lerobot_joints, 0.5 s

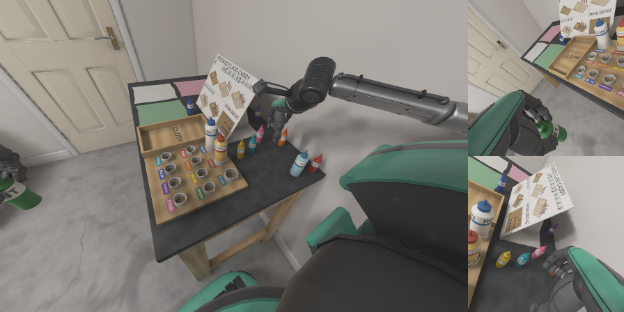R joints 88 106 -75 139 62 -79 69, 376 -401 190, 0 -1 -100, 83 -55 0, 61, tips 15 9 124, 21 85 125, 4 85 125, -12 85 122, -27 84 110. L joints 71 65 -45 129 74 -82 33, 444 169 245, 1 0 -100, -91 42 -1, 24, tips 15 -26 125, 21 -64 126, 4 -65 125, -12 -59 122, -28 -61 109. Torso joints 251. Base. Head -35 40. Camera 120 -48 486, 55 -43 -71, -56 -82 7
{"right_j1.pos": 88.1, "right_j2.pos": 106.3, "right_j3.pos": -74.9, "right_j4.pos": 139.0, "right_j5.pos": 62.1, "right_j6.pos": -78.7, "right_j7.pos": 69.5, "right_grip.pos": 64, "right_thumb_x.pos": 15.2, "right_thumb_y.pos": 8.8, "right_thumb_z.pos": 124.3, "right_index_x.pos": 21.4, "right_index_y.pos": 85.2, "right_index_z.pos": 125.4, "right_middle_x.pos": 3.8, "right_middle_y.pos": 84.9, "right_middle_z.pos": 125.0, "right_ring_x.pos": -12.5, "right_ring_y.pos": 85.3, "right_ring_z.pos": 121.9, "right_little_x.pos": -26.5, "right_little_y.pos": 84.3, "right_little_z.pos": 110.5, "left_j1.pos": 71.2, "left_j2.pos": 64.5, "left_j3.pos": -45.1, "left_j4.pos": 128.9, "left_j5.pos": 73.8, "left_j6.pos": -82.3, "left_j7.pos": 33.1, "left_grip.pos": 25, "left_thumb_x.pos": 15.5, "left_thumb_y.pos": -25.7, "left_thumb_z.pos": 124.5, "left_index_x.pos": 21.4, "left_index_y.pos": -64.3, "left_index_z.pos": 125.6, "left_middle_x.pos": 4.4, "left_middle_y.pos": -65.4, "left_middle_z.pos": 125.1, "left_ring_x.pos": -12.3, "left_ring_y.pos": -58.6, "left_ring_z.pos": 121.7, "left_little_x.pos": -27.7, "left_little_y.pos": -60.6, "left_little_z.pos": 109.2, "t1.pos": 251.4, "forward.pos": 0.0, "left.pos": 0.0, "turn_left.pos": 0.0, "pan.pos": -34.5, "tilt.pos": 40.1}

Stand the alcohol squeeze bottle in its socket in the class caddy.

{"right_j1.pos": 90.6, "right_j2.pos": 132.0, "right_j3.pos": -81.2, "right_j4.pos": 135.7, "right_j5.pos": 79.9, "right_j6.pos": -55.9, "right_j7.pos": 26.7, "right_grip.pos": 64, "right_thumb_x.pos": 15.3, "right_thumb_y.pos": 8.9, "right_thumb_z.pos": 124.3, "right_index_x.pos": 21.4, "right_index_y.pos": 85.0, "right_index_z.pos": 125.4, "right_middle_x.pos": 4.4, "right_middle_y.pos": 84.9, "right_middle_z.pos": 125.1, "right_ring_x.pos": -12.4, "right_ring_y.pos": 84.7, "right_ring_z.pos": 121.9, "right_little_x.pos": -27.6, "right_little_y.pos": 87.4, "right_little_z.pos": 109.5, "left_j1.pos": 71.3, "left_j2.pos": 64.4, "left_j3.pos": -45.1, "left_j4.pos": 128.8, "left_j5.pos": 73.8, "left_j6.pos": -82.5, "left_j7.pos": 33.1, "left_grip.pos": 10, "left_thumb_x.pos": 16.0, "left_thumb_y.pos": -30.9, "left_thumb_z.pos": 123.5, "left_index_x.pos": 20.6, "left_index_y.pos": -61.7, "left_index_z.pos": 124.8, "left_middle_x.pos": 4.6, "left_middle_y.pos": -63.2, "left_middle_z.pos": 124.3, "left_ring_x.pos": -12.3, "left_ring_y.pos": -59.0, "left_ring_z.pos": 121.7, "left_little_x.pos": -27.7, "left_little_y.pos": -60.5, "left_little_z.pos": 109.2, "t1.pos": 251.1, "forward.pos": 0.1, "left.pos": -0.2, "turn_left.pos": 0.0, "pan.pos": -34.5, "tilt.pos": 40.0}
